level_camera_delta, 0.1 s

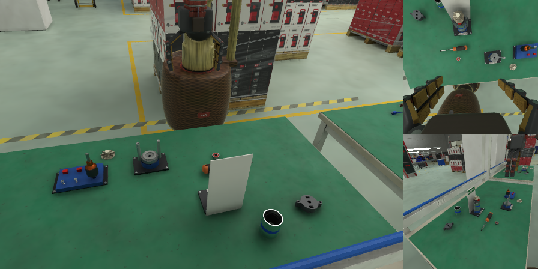R -12 320 769, 0 100 0, -98 0 -22, 132. Base. Camera 677, 3 60 80, 100 -4 0

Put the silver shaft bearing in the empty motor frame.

R506507500500503500460
